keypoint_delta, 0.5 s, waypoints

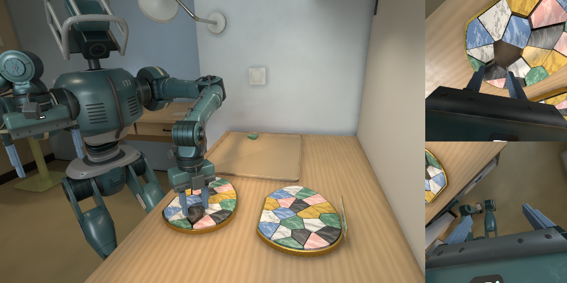R -381 215 523, 0 100 0, -71 0 -70, 110. L -75 394 573, -1 100 1, 89 0 45, 48. Base. Camera 444, -2 35 94, 100 7 0

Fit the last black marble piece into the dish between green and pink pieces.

R500500500 L499507502499500496507501500
